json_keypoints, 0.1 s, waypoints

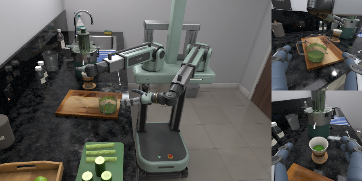R 145 -624 197, -91 -22 -34, -24 97 0, 122, tips 0 -70 145, 12 69 146, -12 69 147. L 451 -360 163, -45 -86 -23, -88 47 0, 126, tips 0 74 146, 12 -72 147, -12 -72 147. Camera 1415 -429 797, -85 9 -52, 8 100 5
{"right": {"points": [254.9, -597.9, 238.7, 162.3, -693.5, 197.2, 128.7, -555.5, 197.4], "thumb": [0.0, -69.9, 145.2], "index": [11.5, 69.3, 146.5], "middle": [-11.5, 69.2, 146.9]}, "left": {"points": [505.2, -257.0, 189.9, 386.1, -326.3, 162.5, 515.3, -394.5, 162.5], "thumb": [0.0, 73.5, 145.7], "index": [11.5, -72.2, 146.7], "middle": [-11.5, -71.9, 146.9]}}

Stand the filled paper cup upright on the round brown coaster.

{"done": true}
